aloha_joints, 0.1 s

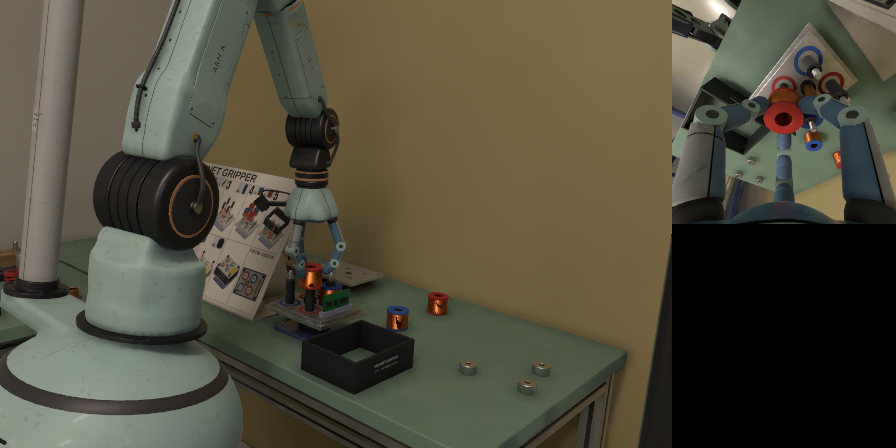R joints -13 9 130 -5 32 7, 334 77 138, 2 -1 -100, 98 18 1, 38, tips 0 -27 146, 23 13 146, -25 15 146. Torso joints 268. Base. Camera -478 -728 472, 72 66 -22, 68 -73 5
[-0.231, 0.159, 2.267, -0.093, 0.564, 0.124, 0.27, 0.000, -0.027, 0.146, 0.023, 0.013, 0.146, -0.025, 0.015, 0.146, 0.268, 0.000, 0.000, 0.000]

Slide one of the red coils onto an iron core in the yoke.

[-0.231, 0.169, 2.270, -0.095, 0.550, 0.126, 0.17, 0.000, -0.016, 0.143, 0.010, 0.006, 0.140, -0.011, 0.007, 0.141, 0.268, 0.000, 0.000, 0.000]
